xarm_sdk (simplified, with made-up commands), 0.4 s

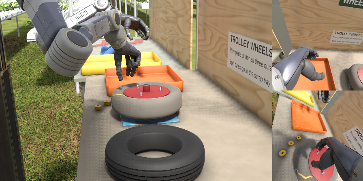R 370 -38 147, -1 1 -100, 61 79 0, 46, tips 15 16 125, 24 77 125, 6 77 125, -10 40 66, -21 39 59. L 463 295 239, 23 -64 -73, -96 -27 -6, 63, tips 15 -8 124, 21 -86 125, 4 -86 125, -12 -87 122, -28 -89 109. Base. Camera 285 -1257 457, 9 95 -29, 99 -11 -3
right.set_servo_cartesian([369.8, -38.2, 147.5, -180.0, -0.5, 142.3])
right.set_gripper_position(407)
right.move_thumb(14.9, 16.2, 124.7)
right.move_index(24.3, 77.0, 124.9)
right.move_middle(6.2, 77.3, 124.8)
right.move_ring(-9.8, 39.9, 65.6)
right.move_little(-21.4, 38.5, 58.9)
left.set_servo_cartesian([463.0, 294.6, 239.4, -175.3, -42.8, -77.2])
left.set_gripper_position(562)
left.move_thumb(14.8, -7.6, 124.4)
left.move_index(21.0, -86.1, 125.5)
left.move_middle(4.2, -86.0, 125.0)
left.move_ring(-12.4, -87.3, 121.5)
left.move_little(-28.0, -88.7, 109.4)
base.move(0.0, 0.0, 0.0)

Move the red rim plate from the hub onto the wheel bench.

right.set_servo_cartesian([436.8, -67.5, 147.3, -179.9, -0.3, 126.4])
right.set_gripper_position(409)
right.move_thumb(14.9, 16.2, 124.8)
right.move_index(24.3, 77.5, 124.9)
right.move_middle(6.1, 77.4, 124.8)
right.move_ring(-9.9, 39.7, 65.6)
right.move_little(-21.4, 38.6, 60.0)
left.set_servo_cartesian([462.6, 294.7, 239.7, -175.3, -42.8, -77.2])
left.set_gripper_position(565)
left.move_thumb(15.1, -7.4, 124.3)
left.move_index(21.0, -86.0, 125.4)
left.move_middle(4.2, -85.7, 125.0)
left.move_little(-28.0, -88.7, 109.5)
base.move(-0.1, 0.1, 0.0)
